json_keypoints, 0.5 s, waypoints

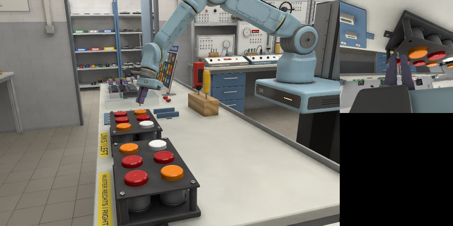R 732 -18 109, 38 26 -89, -59 81 -2, 8. Base. Camera 831 952 335, -21 -94 -28, -97 23 -3
{"arm": {"points": [685.5, -49.1, 215.0, 739.9, -29.4, 109.0, 723.5, -7.0, 108.4]}, "base": [0.0, 0.0, 0.000]}

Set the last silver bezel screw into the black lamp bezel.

{"arm": {"points": [665.1, -36.3, 207.4, 716.1, -10.9, 101.1, 699.9, 8.2, 100.8]}, "base": [-0.1, 0.1, 0.000]}
